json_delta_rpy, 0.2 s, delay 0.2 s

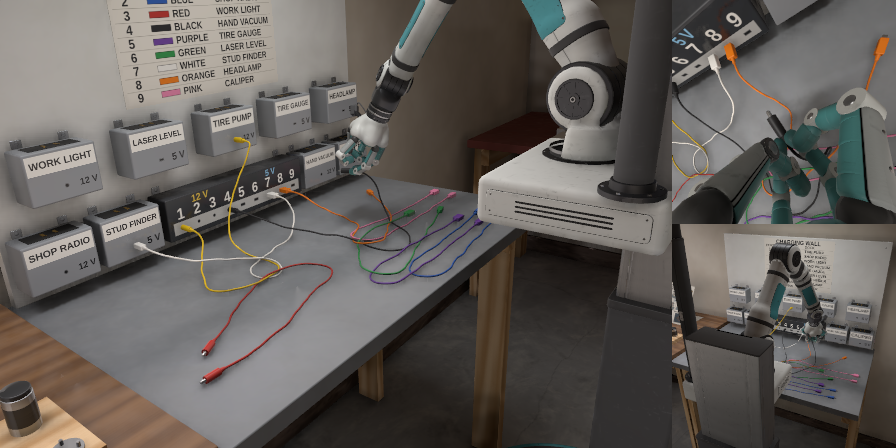R 632 -54 133, 43 13 -89, -87 -19 -45, 15, tips 0 28 100, 25 -9 109, 8 2 139, -9 3 141, -25 -9 108. Base. Camera -229 1042 526, 60 -71 -36, -77 -63 -5

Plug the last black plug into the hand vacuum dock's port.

{"arm": {"position": {"x": 0.1, "y": 0.6, "z": 0.0}, "grip": 0.00}, "base": {"forward": 18.3, "left": 43.2, "turn_left": 0.0}}
